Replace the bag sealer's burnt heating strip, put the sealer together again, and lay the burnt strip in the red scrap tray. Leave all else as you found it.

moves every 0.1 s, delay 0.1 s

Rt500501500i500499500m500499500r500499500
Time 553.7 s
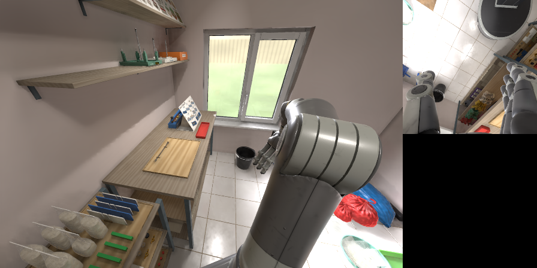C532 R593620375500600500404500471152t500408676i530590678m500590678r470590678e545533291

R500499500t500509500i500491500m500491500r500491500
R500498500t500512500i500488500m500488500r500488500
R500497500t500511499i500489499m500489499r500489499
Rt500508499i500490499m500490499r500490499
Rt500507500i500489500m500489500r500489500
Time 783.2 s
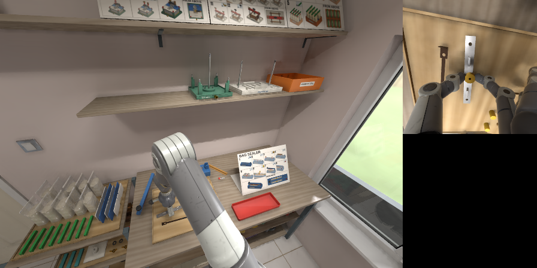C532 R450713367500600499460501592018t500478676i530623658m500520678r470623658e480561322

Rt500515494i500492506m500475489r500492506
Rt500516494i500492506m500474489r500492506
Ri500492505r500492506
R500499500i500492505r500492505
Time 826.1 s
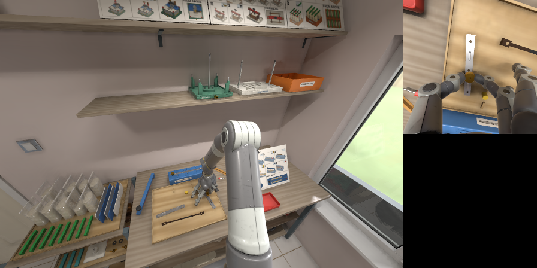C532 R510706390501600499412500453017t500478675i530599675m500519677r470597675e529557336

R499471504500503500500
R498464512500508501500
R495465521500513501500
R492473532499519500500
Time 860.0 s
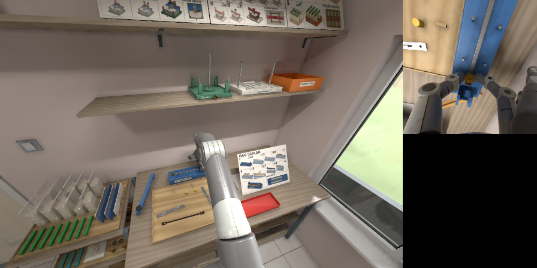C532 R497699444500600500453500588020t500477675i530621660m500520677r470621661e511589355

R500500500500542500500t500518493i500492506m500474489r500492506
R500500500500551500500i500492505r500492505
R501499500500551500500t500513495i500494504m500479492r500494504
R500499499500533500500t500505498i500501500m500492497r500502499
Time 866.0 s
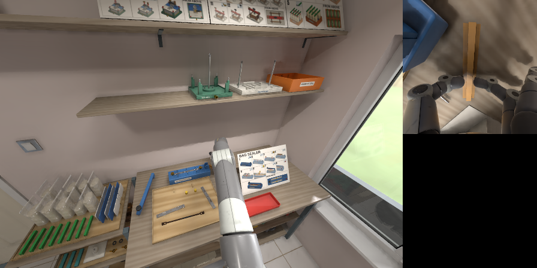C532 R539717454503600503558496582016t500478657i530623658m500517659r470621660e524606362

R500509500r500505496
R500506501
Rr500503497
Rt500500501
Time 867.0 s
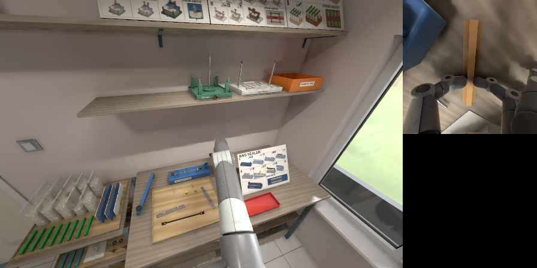C532 R539720454503600503557496582011t500482658i530625657m500516661r470625656e525609363

Rt500501500m500501499
Rt500501499i500498501m500494497r500498502
Rt500503497i500494505m500488494r500493506
R500501500t500506496i500493506m500484492r500493506
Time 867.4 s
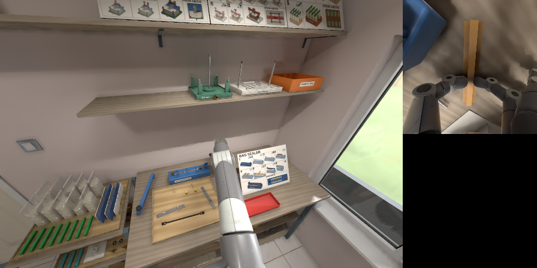C532 R539720454503600503557496582008t500483657i530622659m500515660r470623658e525609363

Ri500492506m500487493r500492506
Ri500492506m500488494r500492506
Ri500492506r500492506
Ri500492505r500492505
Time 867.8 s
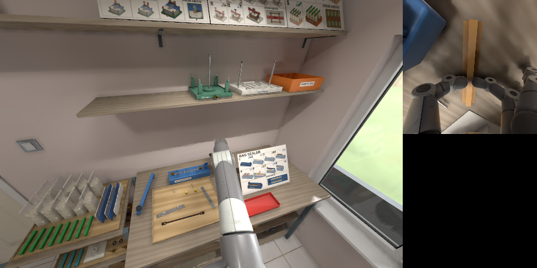C532 R539720454503600503557496582007t500484657i530613666m500514659r470613666e525609363

R500497500i500492505r500492505
R500491500i500492505r500492505
R500484500i500492505r500492505
R500479500i500492505r500492505
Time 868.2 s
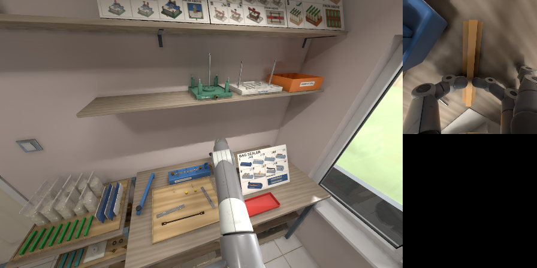C532 R539717454503600503557496582007t500484657i530605671m500514659r470605671e525607362

R500482499i500493504r500493504
R500491500
hold
hold
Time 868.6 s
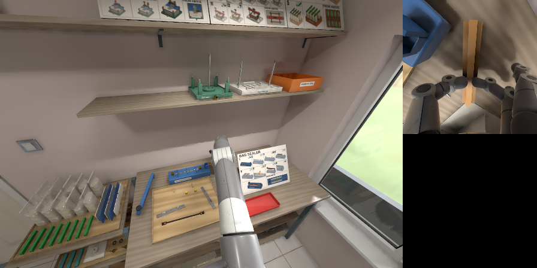C532 R539711454503600503557496582007t500484657i530598675m500514659r470598675e524603362

hold
R499484499
R497468499500499500500
R492458498500497500500
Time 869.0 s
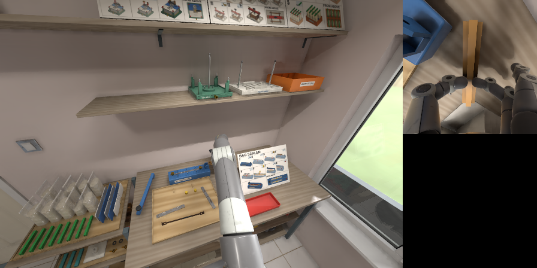C532 R538707453503600503557496582007t500484657i530597676m500514659r470598676e524601361

R487459496500494500500e489474491
R479462495499491500500
R470467493499488500500
R462476491499484500500
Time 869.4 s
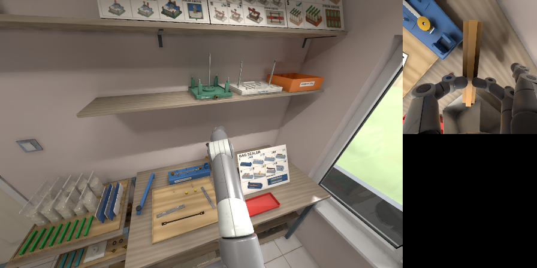C532 R531689452502600504548496588007t500484657i530597676m500514659r470598676e520589357

R455484489499481501500
R452492488498480501500
R451497488498479500500
R450499488499479500500
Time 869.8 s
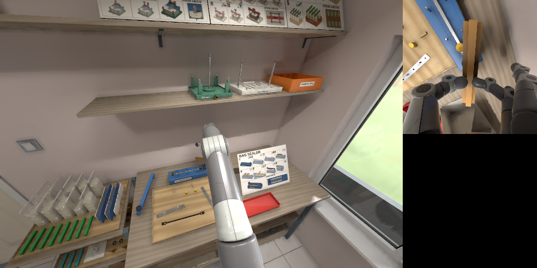C532 R511683447500600503520497598007t500484657i530597676m500514659r470598676e513581352

R450500488499480500500
R451502488498480500500
R454505489498481501500
R461513491499484501500
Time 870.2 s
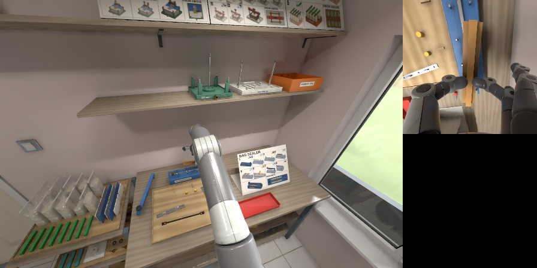C532 R488684442500600501488499599007t500484657i530597676m500514659r470598676e505580350

R471521493500488500500
R481526495500492500500
R490527498500496500500
R496525499
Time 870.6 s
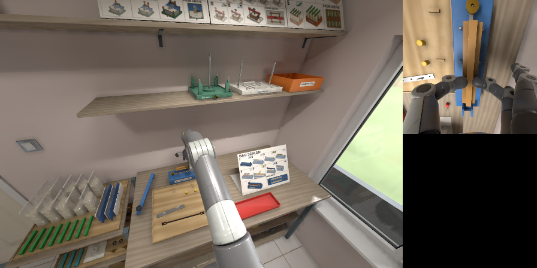C532 R477693439500600500471500596007t500484657i530597676m500514659r470598676e499584350

R499521499500500501500
R500512499
hold
R500500500
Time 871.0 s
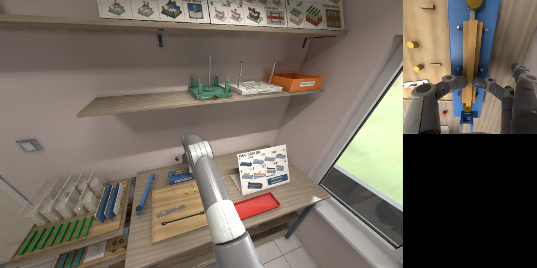C532 R476701438499600500471500596007t500484657i530597676m500514659r470598676e499589352

hold
hold
hold
R501501499500499500500
R501503499
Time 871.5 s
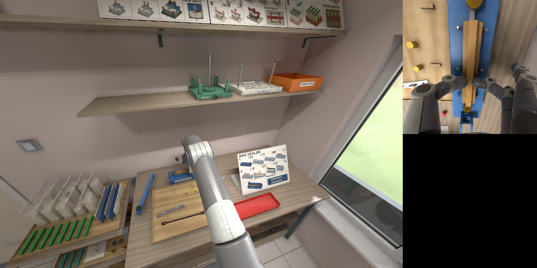C532 R476701439499600500471500596007t500484657i530597676m500514659r470598676e499589352

R501505500t500507496i500499500m500489495r500499500
R500506500
R500505500500501500500
R500504500i500498500r500498501
